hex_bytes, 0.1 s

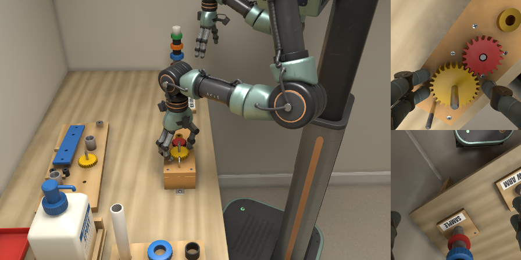R 56 563 1324, 0 100 0, -46 0 -89, 126, tips 0 -75 146, 12 74 147, -12 74 147. L -40 661 804, 1 100 -1, 79 -1 62, 60, tips 0 39 145, 12 -38 146, -12 -38 146. Base. Camera 751, 1 59 81, 100 -1 0

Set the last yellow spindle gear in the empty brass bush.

8008008008008008000008008008008008008008008008007FB7F87D7800800800842800800800800800800800800800800800800
